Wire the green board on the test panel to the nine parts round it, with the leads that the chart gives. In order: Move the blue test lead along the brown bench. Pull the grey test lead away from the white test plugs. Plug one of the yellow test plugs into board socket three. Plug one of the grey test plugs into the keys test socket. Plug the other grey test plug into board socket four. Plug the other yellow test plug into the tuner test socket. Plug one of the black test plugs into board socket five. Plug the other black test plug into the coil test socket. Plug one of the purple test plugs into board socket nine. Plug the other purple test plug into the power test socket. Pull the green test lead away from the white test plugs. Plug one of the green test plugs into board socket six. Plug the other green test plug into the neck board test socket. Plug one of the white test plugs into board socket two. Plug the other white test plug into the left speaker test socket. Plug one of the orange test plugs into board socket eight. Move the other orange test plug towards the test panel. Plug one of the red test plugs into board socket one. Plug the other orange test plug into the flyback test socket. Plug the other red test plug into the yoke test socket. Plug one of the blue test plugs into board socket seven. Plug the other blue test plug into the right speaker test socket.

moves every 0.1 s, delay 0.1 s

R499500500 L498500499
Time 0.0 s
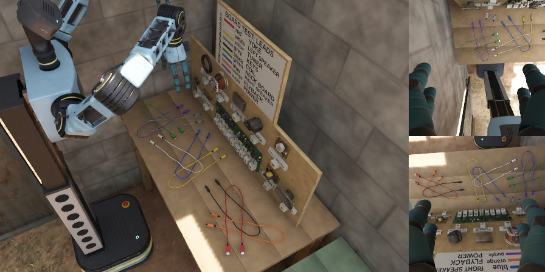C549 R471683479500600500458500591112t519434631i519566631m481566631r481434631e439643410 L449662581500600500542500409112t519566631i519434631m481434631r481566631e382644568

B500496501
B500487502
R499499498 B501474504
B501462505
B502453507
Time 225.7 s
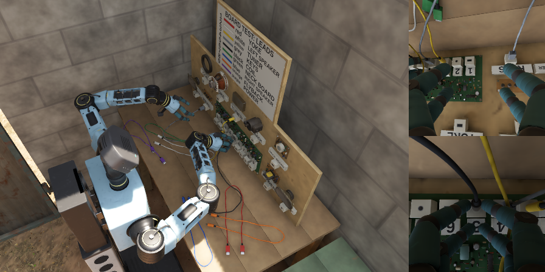C549 R525812512572554543449500586012t518485632i519513631m481509631r481491631e498778413 L475792547568570522469501595065t519540631i519459631m481459631r481540631e362764527

Rm500494500r500505500
Rm500494500r500506500
Rt500502499i500498499m500497498r500504498
R499499499500502500500t500513494i500482492m500481489r500519489
R500498499500504500500t500523489i500467481m500467477r500533477
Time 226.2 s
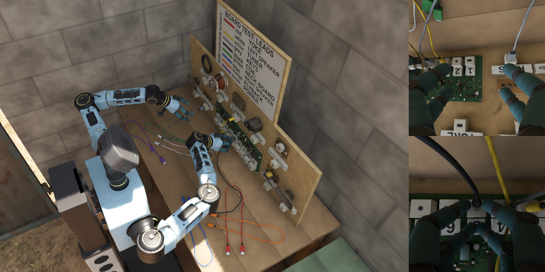C549 R525812512572554544448500585013t518486631i519514631m481506633r481493633e499778413 L475792547568570522469501595065t519540631i519459631m481459631r481540631e362764527

R500498499500505500500t500528484i500460471m500460466r500540466
R501497499500505500500
R503498500r500539467
R505498501
R508499502
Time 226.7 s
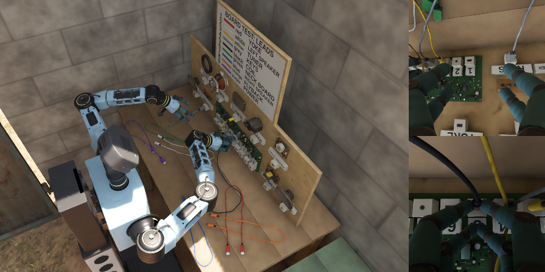C549 R525811513574555540453500588005t518490630i519511630m481504631r481495631e497778415 L475792547568570522469500595065t519540631i519459631m481459631r481540631e362764527

R510500503501500499500
R511500503
R511500502
R510501502
R506501502
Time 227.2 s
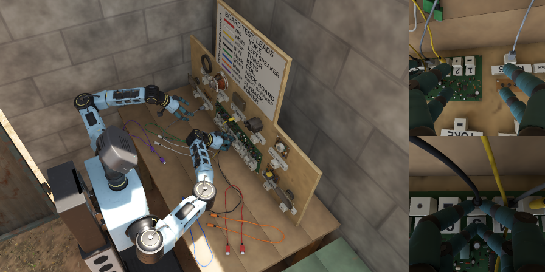C549 R527811513574554540453500588005t519490629i519511630m481504631r481495631e496778416 L474792547569570522469500595065t519540631i519459631m481459631r481540631e362764527

R503501500
R500501498
R497501497
R496501496
R496501496
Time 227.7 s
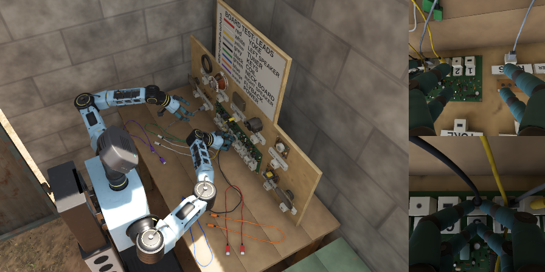C549 R527811513574554540453500588005t518490629i519511630m481504631r481495631e496778415 L475792547568570522469501595065t519540631i519459631m481459631r481540631e362764527

R496500497500500500500
hold
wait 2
R499499498500500500500
hold
hold
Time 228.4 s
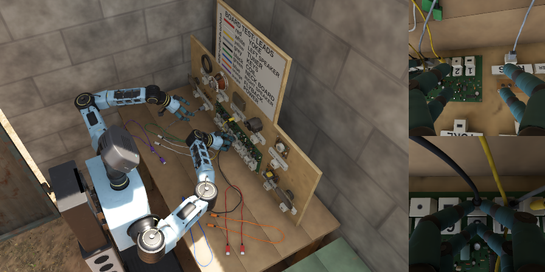C549 R527811513574554540453500588005t518490629i519511630m481504631r481495631e496778415 L475792547568570522469501595065t519540631i519459631m481459631r481540631e362764527

hold
R499499498500500500500
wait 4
R499499498
hold
hold
R498500498t501524485i500462472m500461467 L497502497500501501500
R496500497t501516491i500471481m500471478r500529478 L495507496500503502500
Rt500497499i500495496m500498495r500502495 L490515494499505504500
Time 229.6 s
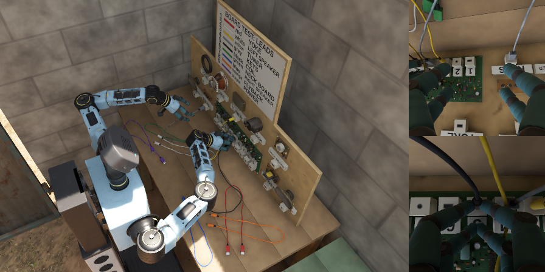C549 R527811513575553540453500588004t518490629i519511630m481505631r481495631e496778415 L475793547568570521470500595065t519540631i519459631m481459631r481540631e362764527

R495500496t500482502i500516501m500522500r500479500 L486522491498508507500
R493498495t500480502i500520501m500525501r500475501 L480531488498511510500
R491495493t500482501i500522501m500522501 L476538485498514513500
R485491490t500493500i500511500m500512500r500488500 L475544484498516514500
R477487486500500501500i500504500 L474544484498517515500
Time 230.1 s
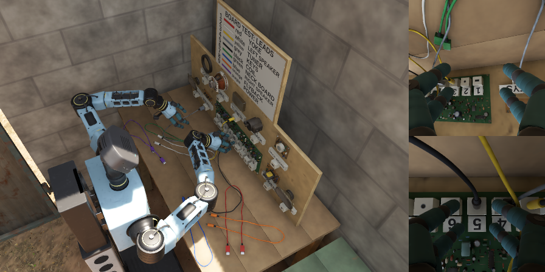C549 R524811512575553540453500588043t518470631i519528631m481527631r481473632e497778415 L468804543562578511482500598065t519540631i519459631m481459631r481541631e359762525

R466483480499498501500 L475541484499515514500
R459481473499497501500 L478535485499513512500
R452480466499494502500i500499500 L483527488500510509500
R449480461498493503500e515493485 L488519491500507507500
R446481458498491503500
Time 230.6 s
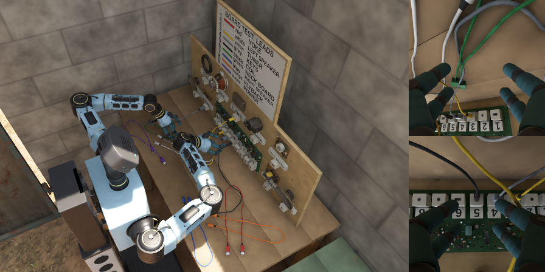C549 R510804503572555543449500586045t518469631i519531631m481530631r481470631e501777410 L459818538550587500501500600065t519540631i519459631m481459631r481541631e357761524

R445481457497490503500
R444482456497489503500 L498501498500501501500
R446482456496489504500 L499500499
R453484458496487504500
R462484461495485504500e511490486
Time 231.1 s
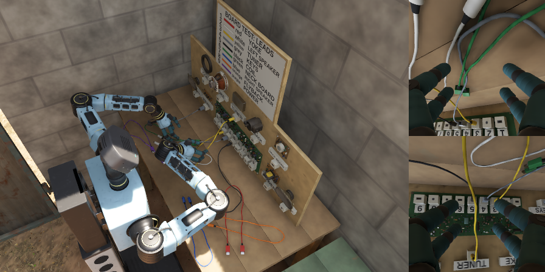C549 R491798489563559550438500579044t518470631i519530631m481530631r481470631e506775405 L458820537547588498504500600065t519540631i519459631m481459631r481541631e358761524

R475486464494483505500e517484477
R485487468493480505500e520484470
R494487470493478506500e520493464
R498488472492477506500e520500461
R501488473492476505500e518502459
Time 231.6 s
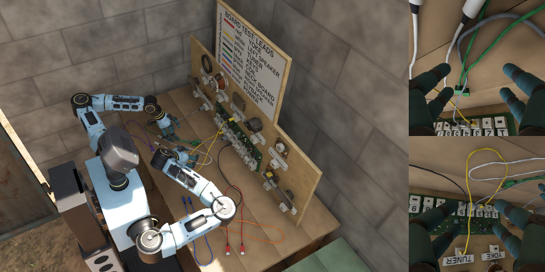C549 R480792475544567559420500559044t518470631i519530631m481530631r481470631e512771396 L458821537547588498504500600065t519540631i519459631m481459631r481541631e358761524

R502489474492476504500e516503459
R503489475491475504500e513504461
R503491475491475504500
R504494476491475503500
R505497476491476502500
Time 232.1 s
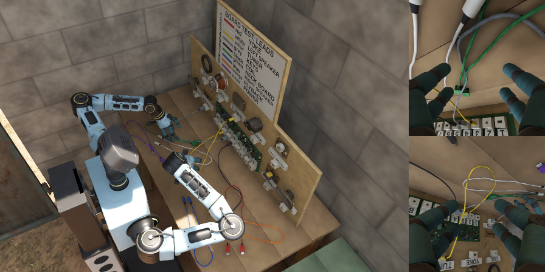C549 R480789465520576562405500530044t518470631i519530631m481530631r481470631e518773380 L458821537547588498504500600065t519540631i519459631m481459631r481541631e358760524

R507501477491476502500
R508504478491476501500
R509507479491476501500
R509509479490476500500
R509510479490476499500
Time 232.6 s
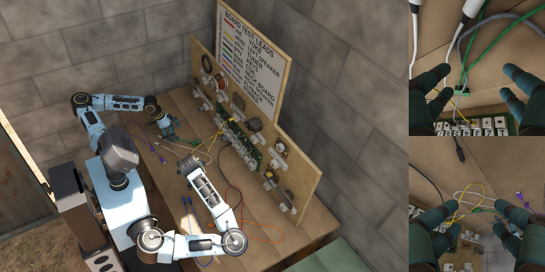C549 R483790457499584555400500498044t518470631i519530631m481530631r481470631e520776369 L458821537547588498504500600065t519540631i519459631m481459631r481541631e358760524

R509510479491475499500
R510512479491475498500
R511514479491476498500
R513518480491476497500
R515522482491476496500
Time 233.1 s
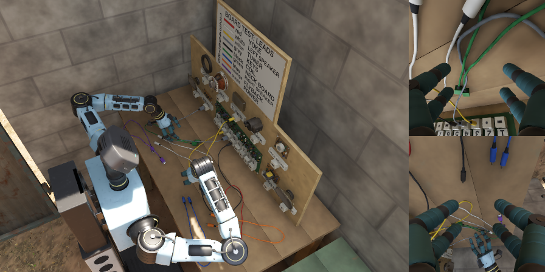C549 R486794450486589543405500469044t518470631i519530631m481530631r481470631e520779362 L458821537547588498504500600065t519540631i519459631m481459631r481541631e358760524

R516525484492478496500
R516525486493480496500
R513521489495485496500
R510515492497489497500
R505508495
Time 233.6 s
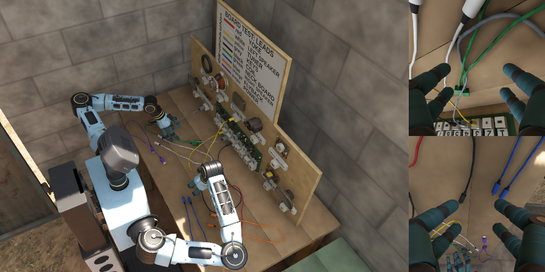C549 R492804443480594528418500443044t518470631i519530631m481530631r481470631e519782359 L458821537547588498504500600065t519540631i519459631m481459631r481541631e358760524

R502504497
hold
hold
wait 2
R500496499 L500496499
R500490499e500490501 L500490499e500494501
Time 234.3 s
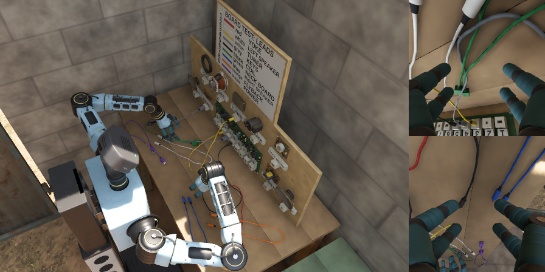C549 R493806442480595526421500438044t518470631i519530631m481530631r481470631e519783359 L458821537547588498504500600065t519540631i519459631m481459631r481541631e358760524

R500482499e500482501 L500482499e500485501
R499474499e500473500 L499474499e500476501
R499468498e500469501 L499467498e500471500
R499463498e501466502 L499462498e500469500
R500466499e501468502 L500465499e500470500
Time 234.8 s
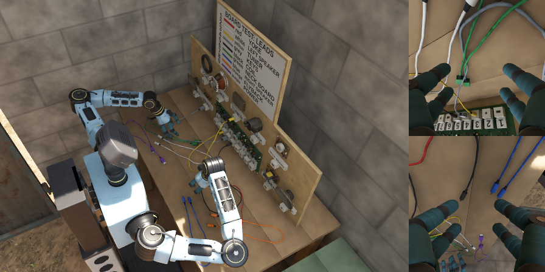C549 R493797442480595526421500439044t518470631i519530631m481530631r481470631e519776359 L458812537547588499504500600065t519540631i519459631m481459631r481541631e357755524

R500470499e500472502 L500470499e501474501
R500472499e500473501 L500472499e501474501
R500472499e500473501 L500471499e501473501
R499473498e500473500 L499472499e501473501
R499473498e500473500 L499472499e501473501
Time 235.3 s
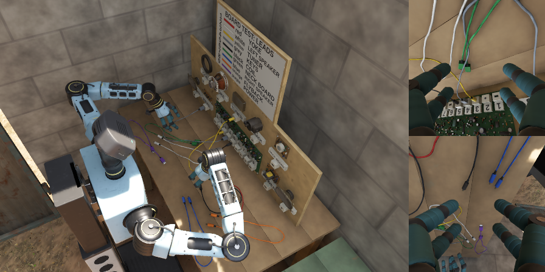C549 R493787443480595526421500439044t518470631i519530631m481530631r481470631e519764359 L458801537547588498504500600065t519540631i519459631m481459631r481541631e357743524

R499472498e500472501 L499471499e501473501
R500472499e500472501 L500472499e501472501
R500472499e500472501 L500472498e501473501
R500472499e500472501 L500472498e501473501
R499473499e500473500 L500472498e501473501
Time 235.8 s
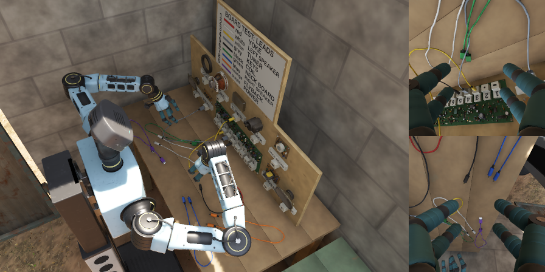C549 R493775443480595526421500438044t518470631i519530631m481530631r481470631e519753359 L458789537547588498504500600065t519540631i519459631m481459631r481541631e357733524

R499476498e500474499 L499476499e501473501
R499483498e499480499 L499483499e501478501
L499490499
hold
hold
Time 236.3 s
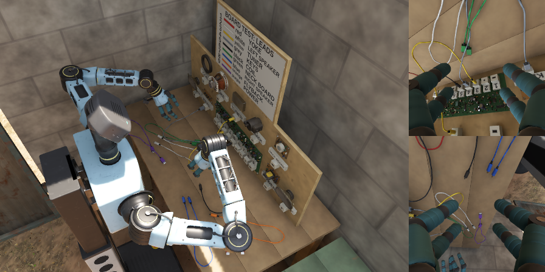C549 R493768442480595526421500438044t518470631i519530631m481530631r481470631e519744359 L458782537547588498504500600065t519540631i519459631m481459631r481541631e358723524

hold
hold
Re499506503
Re497516507
Re494526513
Re494524512
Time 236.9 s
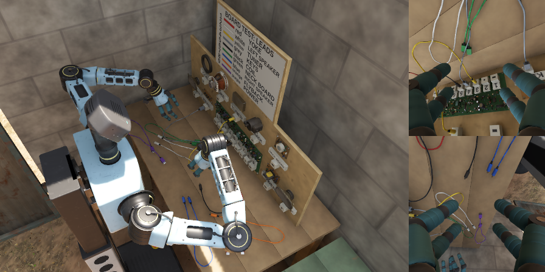C549 R493767442480595526421500438044t518469631i519530631m481530631r481470631e519746359 L458782537547588498504500600065t519540631i519459631m481459631r481541631e357723524

hold
hold
hold
hold
hold
R500504499
